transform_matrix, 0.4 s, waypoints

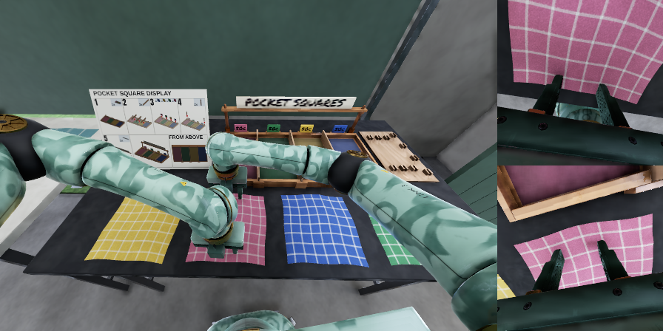R 486 4 838, 1 -2 -100, -18 -98 1, 50. L 321 34 837, 0 0 -100, -20 -98 0, 50. Base. Head -8 47. Camera 168 -11 1318, 68 -9 -73, -14 -99 0
right matrix: 0.984 -0.177 0.013 0.486 -0.177 -0.984 -0.016 0.004 0.016 0.013 -1.000 0.838; gripper: 0.050
left matrix: 0.980 -0.197 0.000 0.321 -0.197 -0.980 0.003 0.034 0.000 -0.003 -1.000 0.837; gripper: 0.050
base: 0.000 0.000 0.000
head: -0.139 0.819

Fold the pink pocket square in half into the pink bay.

right matrix: 0.983 -0.185 0.015 0.488 -0.184 -0.983 -0.007 -0.001 0.016 0.004 -1.000 0.815
left matrix: 0.979 -0.206 -0.001 0.324 -0.206 -0.979 0.003 0.031 -0.001 -0.003 -1.000 0.813
head: -0.141 0.819
